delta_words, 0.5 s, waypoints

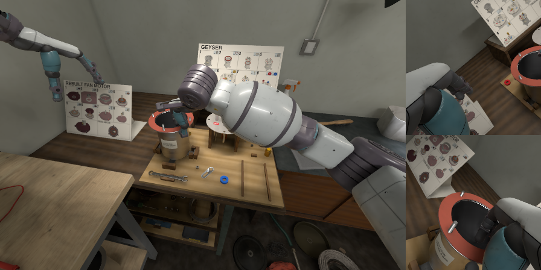R -90 367 476, -5 100 4, -41 -6 91, 22, tips 25 29 134, 25 88 136, 9 55 90. L -402 199 485, 0 100 1, -38 1 -93, 119, tips 21 14 152, 30 -130 154, 6 -130 154. Base. Head 11 40. Camera 579, 0 64 77, 100 0 0

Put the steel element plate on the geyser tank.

R right 0 close 1t500500500i500500500m500499503 L close 16i495500500m500549485
